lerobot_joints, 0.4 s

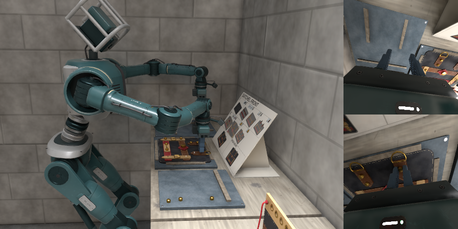R joints 73 19 -81 80 -106 90 59, 507 -61 29, 0 1 -100, 1 -100 -1, 13. L joints 94 44 -94 77 93 -89 33, 548 279 129, 0 -1 -100, 0 -100 1, 48. Torso joints 322. Base. Camera 289 -1296 539, 6 96 -27, 100 -6 2
{"right_j1.pos": 73.2, "right_j2.pos": 18.8, "right_j3.pos": -81.0, "right_j4.pos": 79.6, "right_j5.pos": -106.2, "right_j6.pos": 90.0, "right_j7.pos": 59.1, "right_grip.pos": 11, "left_j1.pos": 93.6, "left_j2.pos": 43.8, "left_j3.pos": -93.6, "left_j4.pos": 77.4, "left_j5.pos": 93.1, "left_j6.pos": -89.3, "left_j7.pos": 33.3, "left_grip.pos": 44, "t1.pos": 321.8, "forward.pos": 0.0, "left.pos": 0.0, "turn_left.pos": 0.0}

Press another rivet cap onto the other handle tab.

{"right_j1.pos": 72.5, "right_j2.pos": 18.7, "right_j3.pos": -81.4, "right_j4.pos": 79.0, "right_j5.pos": -106.7, "right_j6.pos": 89.2, "right_j7.pos": 58.8, "right_grip.pos": 6, "left_j1.pos": 93.6, "left_j2.pos": 43.8, "left_j3.pos": -93.7, "left_j4.pos": 77.3, "left_j5.pos": 93.1, "left_j6.pos": -89.3, "left_j7.pos": 33.2, "left_grip.pos": 44, "t1.pos": 321.8, "forward.pos": 0.0, "left.pos": -0.1, "turn_left.pos": 0.0}
